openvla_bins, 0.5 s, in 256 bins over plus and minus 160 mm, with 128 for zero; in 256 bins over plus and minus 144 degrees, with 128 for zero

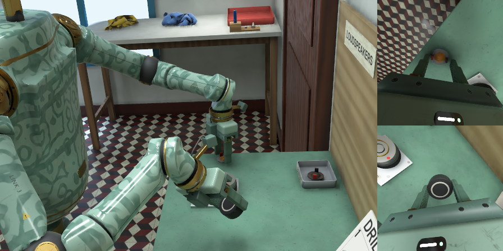R 93 174 997, 66 53 53, 69 -14 -71, 55. L 103 88 1365, 6 90 42, 42 36 -83, 51. Base. Camera 1490, -7 -90 -43

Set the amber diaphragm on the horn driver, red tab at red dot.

128 128 128 128 128 128 104 129 128 128 128 128 128 105 128 128 128
